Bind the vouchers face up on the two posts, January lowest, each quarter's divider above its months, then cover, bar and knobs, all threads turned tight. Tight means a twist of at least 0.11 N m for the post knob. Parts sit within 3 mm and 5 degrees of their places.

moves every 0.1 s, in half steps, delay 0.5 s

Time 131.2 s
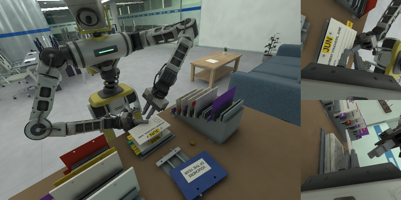C533 R484618379599500487500400500006e374588351 L482603373448586500438463569019e542521429

R470496540503498503500 L534480485474506487500
R464494547507496505500 L535478482473506489500
R474490529514490511500 L535476482473506489500
R491488502521484519500e485464466 L535478482473506489500
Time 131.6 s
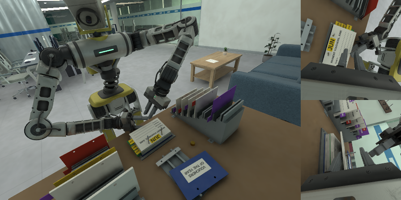C533 R484618379599500487500400500053e373588351 L486600372451587492438472573022e543519433

R501484486523480522500 L535478482473506489500
R506484482525480524497 L535478482476506489503
R511484476525480524500 L535476482476506489500
R515484467525480521500 L535476482473506489500
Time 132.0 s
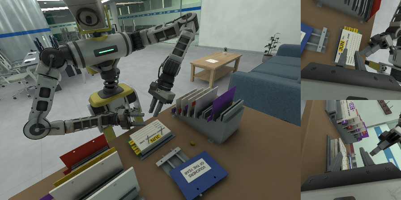C533 R477617388599504490503400496053e368587352 L493596368458588476439492579022e546516440

R518482462525480521500 L536476484473506489500e506494533
R520482458523480522495e534422447 L534476485473506489500
R522482454525482524500 L535474482473506489500
R521478452524484527496 L535476482473506489500
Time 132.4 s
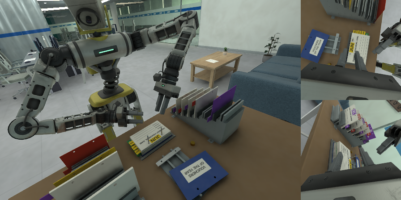C533 R478614385598521506522404480050e367576342 L501591364464585461444514581025e547515447

R515474449523486528500 L535474482473506489500
R510468446521488529496 L533474484474506490500
R505462442518494532500 L533474484474506490500
R498458440515500534496 L534474485473506489503
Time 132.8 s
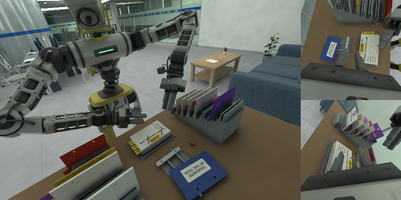C533 R482610376590534526541414468045e373561332 L508585361469578445450535579025e549515454

R489454439509506536500 L534474485473506489500
R482452440503510536496 L533474484473506489500
R476452445496514534500 L531474485473506489500
R471452449494516533497 L531474485473506489500
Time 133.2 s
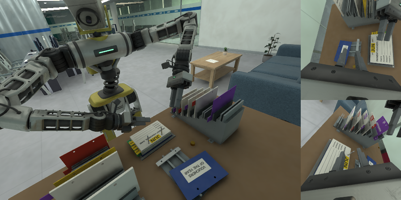C533 R485603365578546541561432459037e381541326 L516580357472568432457555572025e550518460

R467456450491518533500e507404531 L531474485476504489500
R464462449490520532500e500424531 L531476488477504490500
R458468449490520532500e498436530 L527478489478506492500
R454472447491520533496e496450527 L521484491482504491500
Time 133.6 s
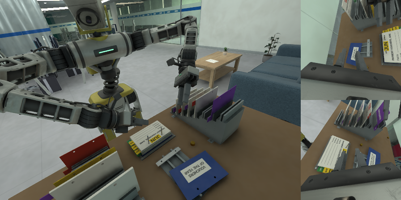C533 R481594351566563540574453452029e385516327 L523574353474554420466572560028e551523465

R453478445491520533500e492468519 L515486493487502493500
R450486445491520533500e490482510 L510490497492502496500
R446490446490520532500e489490506
R442494444490518532500e493496503
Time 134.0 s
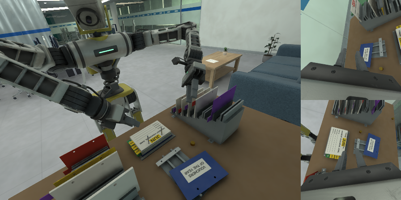C533 R473584340553580527576469444026e385498333 L530568350475541412474584547028e552532469

R439500444491518533500e494502499
R439504444491520530500e497506497 L499500498
R443508449491518528500e499508496
R446510456493514526500e501510494
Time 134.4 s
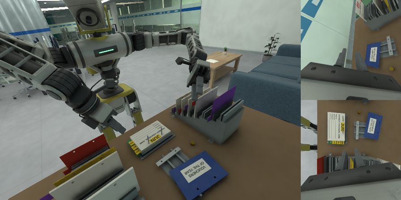C533 R463580328534593514573483434022e383493336 L533566349474534410478589540028e552536470

R461508467495510519500e503508495
R475504479496508511500e502504496
R490502490498504507500e502502499
R497500497
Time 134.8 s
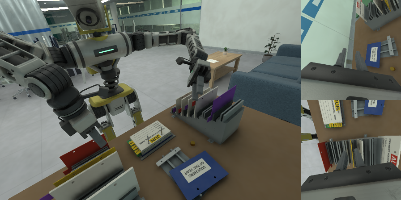C533 R449580316513599504565495424022e381494336 L533566349474534410478589540028e552536470

hold
hold
R501516502e497514493 L494500502496500498500
R503534500499500498500e493530485 L488502504493500498503
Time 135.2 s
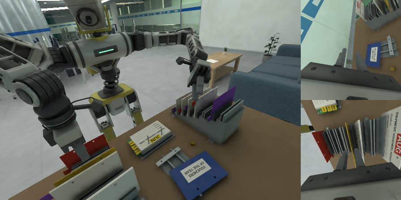C533 R442581309500600500560500420022e381496335 L533566349474534410478589540028e552536470

R502554499e492546478 L484504505492502496500
R499564498e495554475 L477504506489502493500
R500558500e496550480 L468506511485502491500
R500540500500500500478e494540487 L462506513482504491500
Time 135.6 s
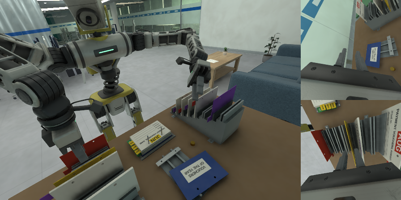C533 R442582309500600500560500420022e381497334 L533566349474534410478589540028e552536470

R502518499e494524492 L456508515480504491500
Re495512497 L451508516478504489503
R502498499 L450508518477504488500
L450510518477504488500
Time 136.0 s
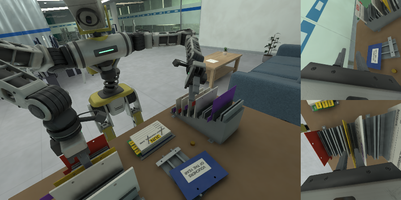C533 R442594309500600500560500420022e380508330 L528567350475528407482593533031e552537472

R500496500 L451508516478504489500
R500492500e489508499 L450508518478504489500
R500480500e483512498 L450508518477504488500e493534498
R500468500e482508500 L450508518477506488503e493534495
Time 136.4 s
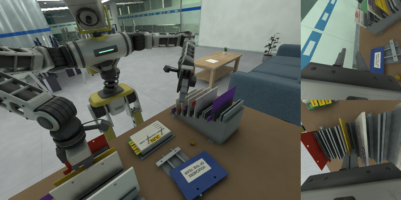C533 R442597309500600500560500420001e380511329 L518568354474515405491598518034e551542474

R500446500e478504502 L451508519478504489500
R501426502e481494505 L448508519477504490500
R510412510503500500500e499474508 L448508519477504488500
R523406522508502504500 L451510519477504488503
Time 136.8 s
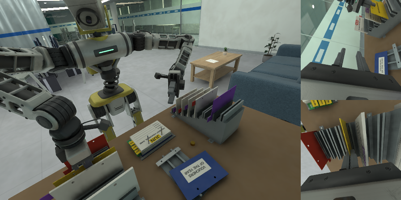C533 R442596309500600500560500420001e378513328 L508570358472501404500600501034e550548473

R542418546515504509500 L451510519478504489500
R557436564523506512500 L451510519478504489500
R563452575528508516500 L451510519477506488500
R560464577531510516500 L450508520477506488500
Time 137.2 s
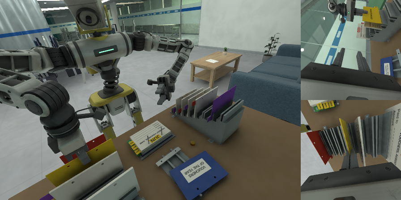C533 R442583309500600500560500420001e375511329 L496572362468487406509598484037e549554471

R552474576532510518500 L450508520477504488500
R546482573532510518500e572504509 L448510519478504489503
R544488573532510518500e567508510 L448510519478504489500
R541490570532510518500e562516509 L451508519478504489500
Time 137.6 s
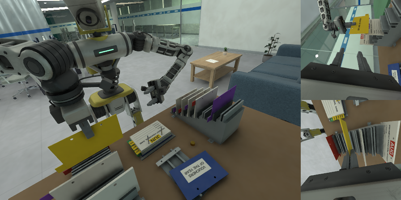C533 R452566320493599514556515419001e389505330 L485574366464474410517593467040e546561467

R540490568534510516500e557522510 L456504515478504489497
R539490567533510515500 L462498507481504490485
R532498564527508514500 L478486492487502493500
R521508560522508511500 L495478481493502495495e501492476
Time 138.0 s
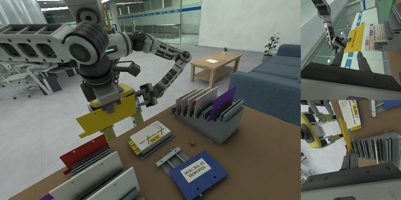C533 R464560337482591538546542422001e405505332 L474576371458463417523584451044e543568463

R509516546513504507500 L502480480
R498518530505502503500 L503486485500500500500
R497510515 L502492493
hold
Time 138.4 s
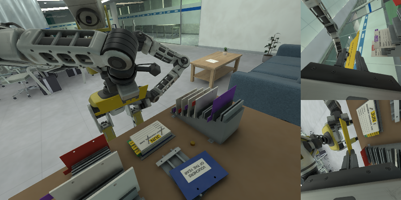C533 R472558352475576560534565432001e416511334 L465576373453454425528573438028e540573458

hold
L500500500500500500476
L500500500
hold
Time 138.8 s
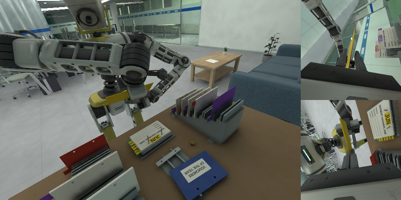C533 R474561361473570567529572436001e417513334 L465572369452453426529572436023e541571456

R500500500
R500500500500500500529
hold
hold
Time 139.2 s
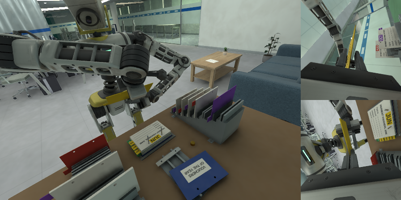C533 R474562361474570567529572436001e417513334 L465572369452453426529572436001e541571456

hold
hold
L496508508503500503500
L494520518507498505500
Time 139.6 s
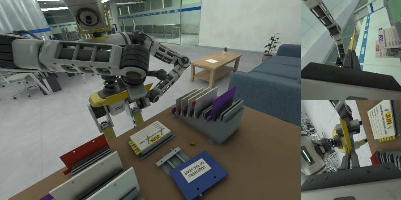C533 R474562361474570567529572436030e417513334 L465572369452453426529572436001e541571456

L493536526513496507500
R500502500 L496550529519494510500
R503512503499500496500 L502554524524490514500
R505526509495502491497 L508550516527490517500
R509544514493504485500 L512548511529490517500e492510522
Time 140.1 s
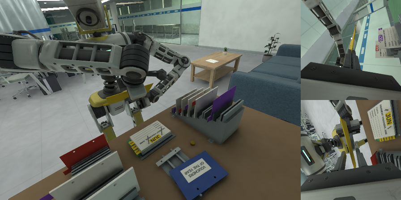C533 R474562361474570567529572436030e417513334 L465573370453454425528573437001e540572457

R511562517492504481500 L513548507529490517500
R513580523488506476500 L515548506529490517500
R516590526484508471495 L515548506531490519500
R517592527485508469500e480522488 L513550507531488519500
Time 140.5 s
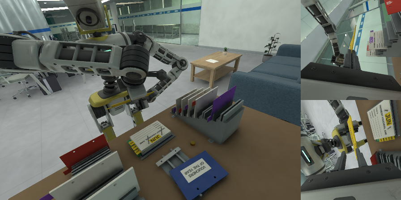C533 R474563362475571566530570436030e416514333 L465584376461462416524584451001e538577464

R519590526486506470500e488522492 L515552506529488517500
R518580522487506474500e496520495 L517552502525490515500
R515566519490506478500 L516552497520492512500
R510548515492504484500 L513544494512496508500
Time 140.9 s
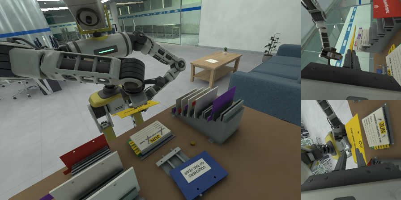C533 R477578366490579561538560429022e412518330 L468595378472478406514595473001e537578469

R505532509493502488497 L509532492507498505500
R504514505 L506516495
hold
R500500500
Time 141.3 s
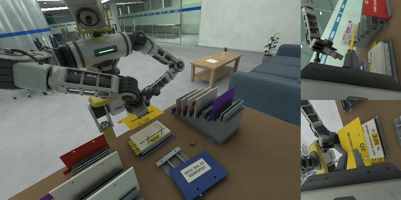C533 R480597372509585553545543422022e410523329 L471606378482495402503600495001e535580471

hold
hold
hold
hold
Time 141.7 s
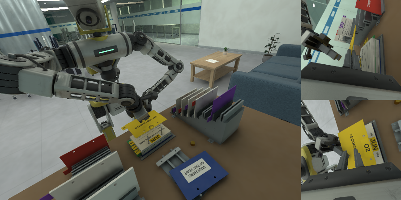C533 R482603374516586549547537420019e410524329 L473612377483499401500600499001e534581471

L508502488
L516504479
L516510479
L513514484
L507516492
L503518497e500500490
L500520500
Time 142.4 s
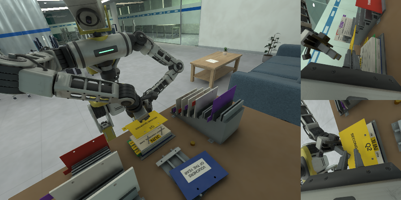C533 R481603374516586549547537420019e410524329 L475612375483499401500600499001e535581470

L500516500
L500512500
L500504500
hold
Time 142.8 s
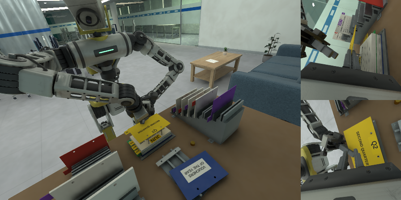C533 R481603374516586549547537420019e410524329 L477616373483499401500600499001e534581468

hold
R501500494499500498500 L500500500500500500521
R500498490496498495500 L500500500500500500540
R499494483492496491500 L500500500500500500540
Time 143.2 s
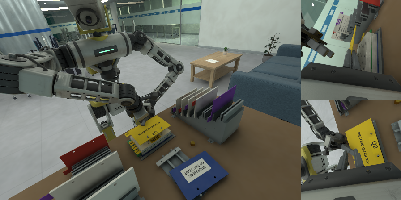C533 R481603373516586549547537420019e410524329 L477618373483499401500600499001e534582467

R498492478490494488503 L498500501
R496490470487492484500 L492500512
R497488464483490483500 L482498525
R498486463482490481500 L472496541504502502500
R498486463482490481500 L469494551508504507500
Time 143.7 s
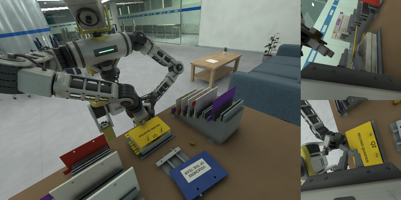C533 R481603372518586548549534420019e409523329 L477618373483499401500600499043e534582467

R497486461481490480500 L485488535516508513500
R497486458481490480500 L507484515524510517500
R497486458482490481500 L518480503529512520500
R497486461484490480503 L520482502530512522500
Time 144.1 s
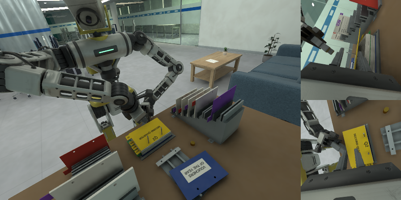C533 R481600365526588539557519420022e403520327 L474618377483500401500600500042e533582470

R497486461482488478500 L520480499528512521500
R497486461481488480500 L523480497528514521500e531444503
R498484460481490480500e467494501 L525482495530514522500
R498484460482490481500 L525482495530512522500
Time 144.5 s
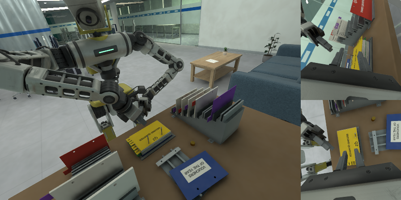C533 R480597356537588529565498424022e395518327 L472615383477512404490598514042e538575475

R497484461482490481500 L525480495528512521500
R497484461481490480500 L525478495528512521497
R497484461481490480500 L527478496529512520497
R497484461482490481503 L530476496531510519500
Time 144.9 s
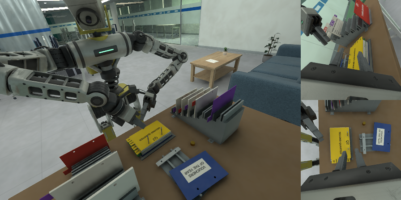C533 R480594348549585521569477431025e387517326 L477611383464528411477590537042e545563477

R497484461482490481500 L533472494532508518500
R497484461482488478500 L541468490534506513497
R498484463482488478500 L548462487538504508500
R498482463482490481500 L557458485537500504496e500410469
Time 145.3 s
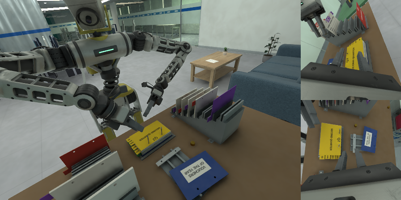C533 R479590339560579513569457442025e379519327 L482606382451539422468574558039e549551476

R498482463482490481500 L566454483536494497500e494420479
R497482464481490480500 L567454481535490489496e490428482
R495482465482490478500 L569454480533488484500e489438483
R495484465484490480500 L570458482530488480497e489450483
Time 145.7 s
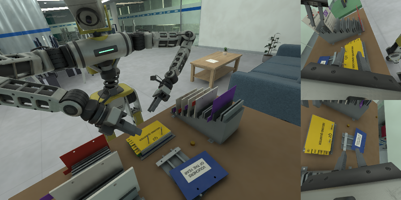C533 R478587331571570509566440455028e371523327 L491600381441551437463552577036e552532469

R497488471485492484500 L572464490529486479500e490460488
R498488476487494487503 L574470499528486477500e491470492
R499490483491494492500 L578476507528486477500e495484494
R498496488495496494500 L581482514528486477500e498494494
